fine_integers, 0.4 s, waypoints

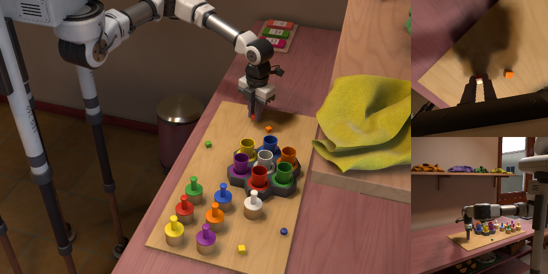R 669 225 38, 0 1 -100, 90 -44 0, 16. Base. Camera 895 -938 888, -25 74 -62, 95 32 0
66906,22511,3772,-26662,-16551,-71,1586,0,0,0

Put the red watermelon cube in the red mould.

70809,8599,10675,-24795,-19334,-60,1519,-8,2,0
